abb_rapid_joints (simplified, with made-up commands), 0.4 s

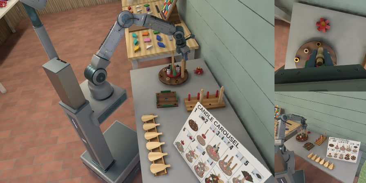R joints 9 45 -37 84 37 48 -27, 606 -334 165, 22 -12 -97, -49 -87 0, 18. Torso joints 484. Base. Camera -507 -927 1027, 51 53 -67, 62 -78 -14
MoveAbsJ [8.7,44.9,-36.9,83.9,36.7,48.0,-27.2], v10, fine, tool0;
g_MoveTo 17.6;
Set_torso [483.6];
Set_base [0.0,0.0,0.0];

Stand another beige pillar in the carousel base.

MoveAbsJ [0.8,44.6,-37.0,87.1,36.0,44.9,-21.1], v200, fine, tool0;
g_MoveTo 0.4;
Set_base [0.0,-0.1,0.0];
